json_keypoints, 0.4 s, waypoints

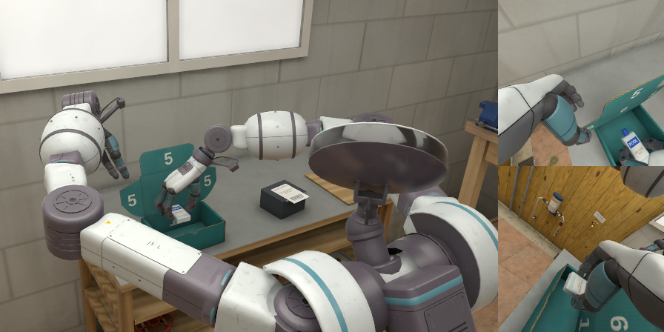R 786 102 955, 13 8 -99, -4 100 8, 41, tips 20 20 153, 30 80 155, 6 81 155. L 925 214 1053, -37 -34 -87, -93 11 35, 55, tips 21 -21 153, 30 -95 155, 6 -96 155. Base. Camera -423 693 1784, 73 -51 -45, -55 -83 5
{"right": {"points": [769.7, 91.9, 1073.2, 786.8, 71.8, 952.3, 784.3, 132.2, 957.1], "thumb": [19.7, 19.7, 153.2], "index": [29.8, 80.3, 154.7], "middle": [5.7, 81.1, 154.6]}, "left": {"points": [969.1, 254.1, 1156.8, 890.5, 217.9, 1065.8, 960.0, 209.9, 1039.5], "thumb": [21.2, -20.5, 153.3], "index": [30.0, -95.3, 155.0], "middle": [5.7, -96.0, 154.8]}, "base": [0.0, 0.0, 0.000]}

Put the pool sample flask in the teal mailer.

{"right": {"points": [793.1, 94.3, 1018.9, 810.2, 80.5, 898.7, 808.8, 126.1, 902.0], "thumb": [21.4, 39.7, 150.1], "index": [29.2, 68.9, 151.4], "middle": [6.1, 74.7, 152.3]}, "left": {"points": [969.1, 254.2, 1156.8, 890.3, 218.0, 1065.8, 960.2, 210.0, 1039.4], "thumb": [21.3, -20.6, 153.4], "index": [30.4, -95.7, 155.2]}}
